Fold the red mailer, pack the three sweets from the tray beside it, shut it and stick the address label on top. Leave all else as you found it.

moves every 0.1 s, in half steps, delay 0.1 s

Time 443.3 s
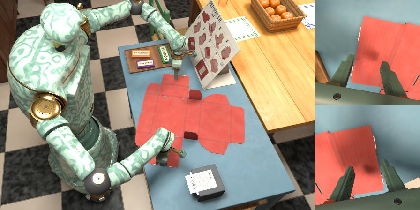C555 R504801385501600507484507402048e447735336 L525799511498600493484492402049e472720558

R496526498 L498526502
R498508498
hold
R498508500500500502503
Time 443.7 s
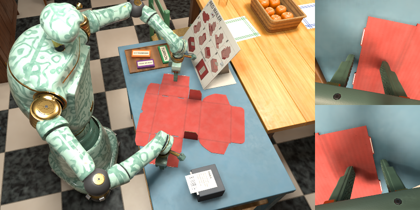C555 R504803385501600506484507402048e447736337 L525802511499600493484493402048e472722557

R498508500502500500503
R498508498502500500500
L500504500500500500503
hold
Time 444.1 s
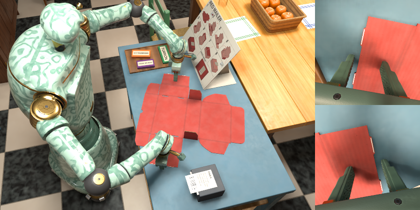C555 R504803385501600507484507401050e447737337 L525802511499600494484494402049e472722557

hold
R497504508 L497502490
R497500516 L495498482
R498500522 L494498476
